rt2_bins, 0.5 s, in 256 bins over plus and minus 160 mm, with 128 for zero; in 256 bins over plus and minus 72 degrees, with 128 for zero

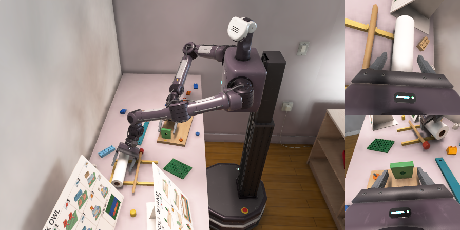R 451 45 63, 14 85 -51, 99 -17 0, 80. L 671 331 49, 33 61 -72, 91 0 42, 85. Base. Camera 338 1364 1177, 5 -80 -60, -100 -5 -1

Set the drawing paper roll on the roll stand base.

0 127 120 160 128 128 128 69 128 128 128 128 128 128 58 128 128 128
